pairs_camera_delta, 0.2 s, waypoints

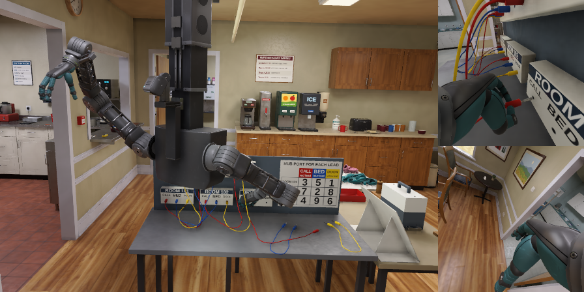R -612 -189 1255, -3 98 19, -55 15 -82, 96, tips 15 -12 123, 21 106 124, 4 106 125, -13 107 122. L 164 370 1961, -3 76 65, 100 2 2, 2, tips 17 -36 106, 18 -60 108, 7 -45 62, -10 -43 55. Base. Camera 812, 3 -98 -19

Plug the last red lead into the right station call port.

R: position x=+0 y=+0 z=+0 | L: position x=+0 y=-1 z=+5 rotation rx=+0.0 ry=-0.1 rz=+0.0 grip=-2 thumb thumb_x=+1 thumb_y=-10 thumb_z=-4 index index_x=+2 index_y=+10 index_z=-6 middle middle_x=+0 middle_y=+0 middle_z=+1 ring ring_x=+0 ring_y=+1 ring_z=+0 | base forward=+0 left=+0 turn_left=+0.0
